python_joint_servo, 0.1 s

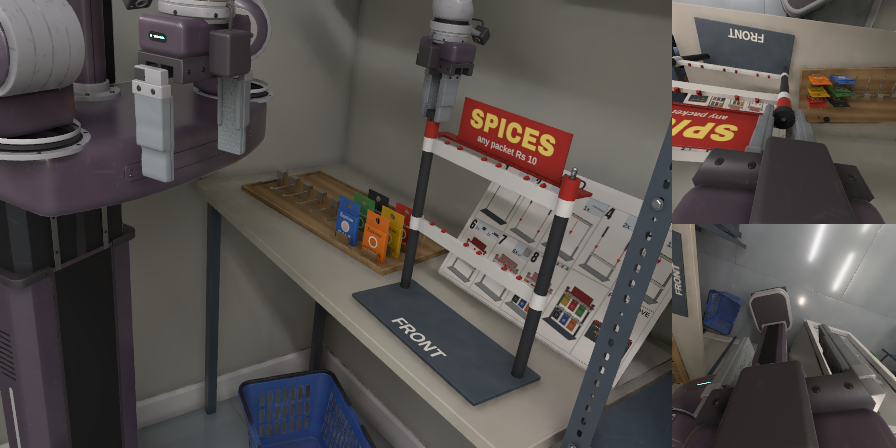R joints 0 -4 0 137 1 46 0, 298 -186 418, 0 1 -100, 0 -100 -1, 94. L joints 38 7 26 102 0 45 -160, 338 404 364, 0 0 -100, -84 54 0, 29. Torso joints 861. Base. Camera 652 -611 601, -39 82 -41, 88 47 10
right.servo_j([-0.003, -0.064, 0.009, 2.384, 0.010, 0.807, -0.003])
right.gripper.move(0.094)
left.servo_j([0.659, 0.119, 0.460, 1.778, 0.000, 0.786, -2.798])
left.gripper.move(0.029)
torso.move(0.861)
base.move(0.000, 0.000, 0.000)

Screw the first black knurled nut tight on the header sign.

left.servo_j([0.659, 0.119, 0.460, 1.778, -0.001, 0.787, -2.812])
left.gripper.move(0.001)
